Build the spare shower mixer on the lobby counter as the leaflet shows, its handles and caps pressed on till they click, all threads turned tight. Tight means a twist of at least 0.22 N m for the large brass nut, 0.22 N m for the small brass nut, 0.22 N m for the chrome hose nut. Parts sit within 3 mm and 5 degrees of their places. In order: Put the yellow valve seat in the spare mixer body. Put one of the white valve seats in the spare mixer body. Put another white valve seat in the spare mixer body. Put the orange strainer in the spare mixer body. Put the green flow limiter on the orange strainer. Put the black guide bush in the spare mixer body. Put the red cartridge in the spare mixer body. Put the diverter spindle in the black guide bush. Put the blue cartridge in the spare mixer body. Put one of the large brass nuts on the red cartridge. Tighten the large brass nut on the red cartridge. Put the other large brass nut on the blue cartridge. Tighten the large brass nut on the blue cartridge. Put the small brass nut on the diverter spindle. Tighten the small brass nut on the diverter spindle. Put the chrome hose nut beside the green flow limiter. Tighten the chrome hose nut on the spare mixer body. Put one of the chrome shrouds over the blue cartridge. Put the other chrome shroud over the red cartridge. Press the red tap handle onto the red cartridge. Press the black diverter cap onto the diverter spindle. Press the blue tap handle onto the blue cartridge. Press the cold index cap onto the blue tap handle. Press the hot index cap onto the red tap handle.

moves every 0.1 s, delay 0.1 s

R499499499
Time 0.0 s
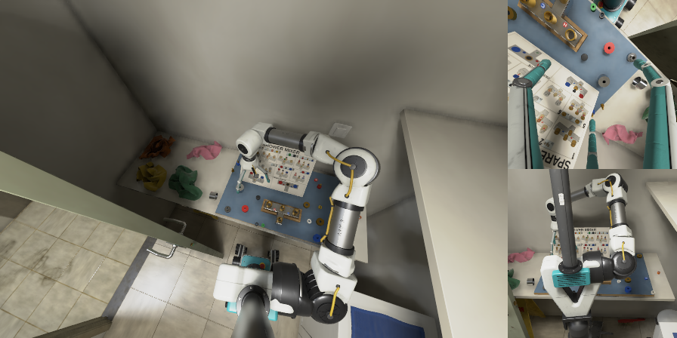C559 R497696352500600500401500516175t500404700i583548700m417548700e570596307

R498499497
R497501490498498500500e504505503
R495502477496495500500e509511506
R493503461493492500500e515519510
R493501446491489500500e521525512
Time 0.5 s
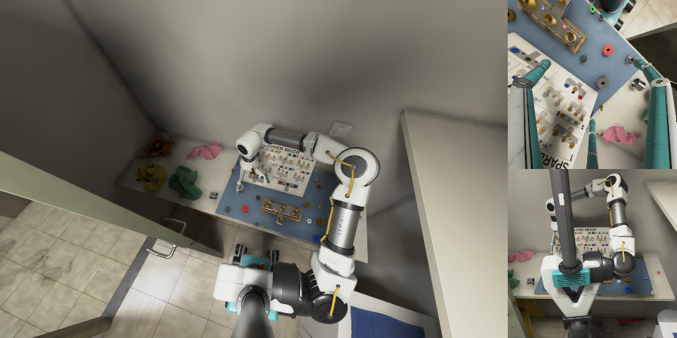C559 R497697348500600497401500513175t500404700i583548700m417548700e572598309

R496497435490486500500e526532514
R502492431491483500500e531539515
R509488432494482500500e535545514
R517484439497482501500e537549512
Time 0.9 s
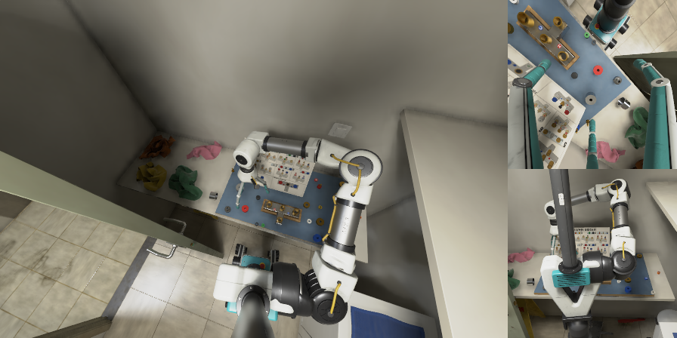C559 R496696328501599488400500498175t500404700i583548700m417548700e581608313

R523482448501484501500e538550509
R528481459504487501500e537549506
R530483470507490501500e534546503
R530486479508493501500e530541500
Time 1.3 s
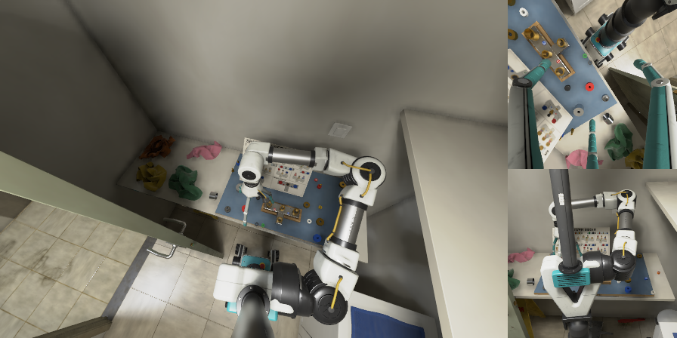C559 R503691312501599489402499481175t500404700i583548700m417548700e592623315

R526489486508496501500e525534498
R520492492507498501500e519526497
R513494495505499500500e511517498
hold
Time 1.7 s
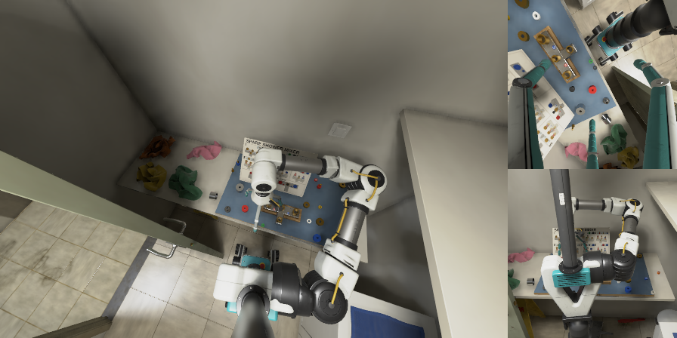C559 R511688309499600498403499476175t500404700i583548700m417548700e598632314

hold
hold
hold
hold
